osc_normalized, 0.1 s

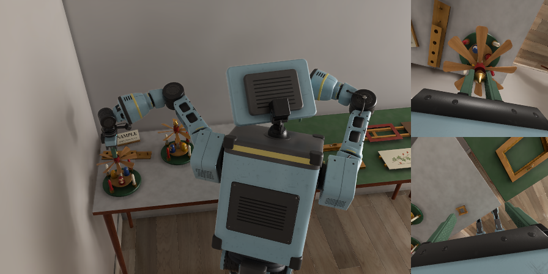R 448 0 316, 0 0 -100, 0 -100 0, 110. L 102 738 203, 0 1 -100, -90 -44 0, 24. Base. Camera -1053 -118 1462, 72 25 -65, 31 -95 -3

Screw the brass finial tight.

[0.000, 0.000, 0.000, 0.000, 0.000, 0.000, -1.00, 0.003, 0.002, 0.000, -0.003, 0.000, -0.334, 0.63, 0.000, 0.000, 0.000]
